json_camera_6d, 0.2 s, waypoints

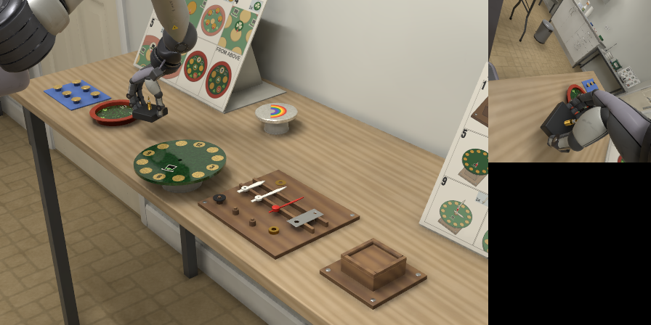R -210 -116 1688, 4 88 47, -84 -22 49, 51, tips 13 5 104, 18 68 105, 3 69 105, -11 69 103. Base. Camera 747, -4 -88 -47
{"arm": {"position": [-0.210, -0.116, 1.688], "rotation": [-0.538, 0.414, -0.734, -0.842, -0.223, 0.492], "gripper": 0.051, "thumb": [0.013, 0.005, 0.104], "index": [0.018, 0.068, 0.105], "middle": [0.003, 0.069, 0.105], "ring": [-0.011, 0.069, 0.103]}, "base": [0.000, 0.000, 0.000]}

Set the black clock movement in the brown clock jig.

{"arm": {"position": [-0.212, -0.154, 1.666], "rotation": [-0.538, 0.412, -0.735, -0.842, -0.223, 0.491], "gripper": 0.036, "thumb": [0.013, 0.029, 0.101], "index": [0.018, 0.056, 0.103], "middle": [0.003, 0.061, 0.104], "ring": [-0.010, 0.066, 0.102]}, "base": [0.000, 0.000, 0.000]}
